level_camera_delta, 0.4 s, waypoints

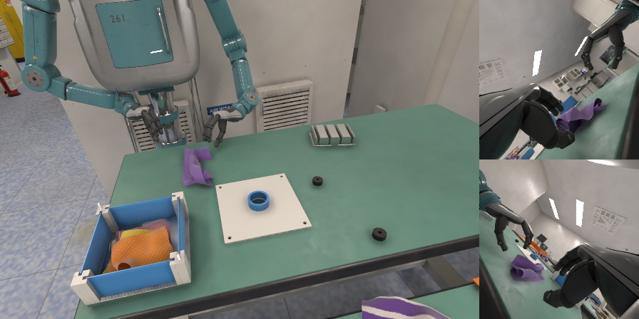R -315 428 787, 46 71 -54, 46 -71 -53, 44, tips 15 17 125, 21 76 126, 4 76 126. L -130 457 773, -40 67 -63, 36 74 57, 44, tips 15 -17 124, 21 -76 126, 4 -77 126. Base. Camera 503, -5 57 82, 100 8 0

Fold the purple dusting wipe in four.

R500500500500500500501t500500500i500500500m500499500 L465508457500510500500t500500500i500500500m500500500
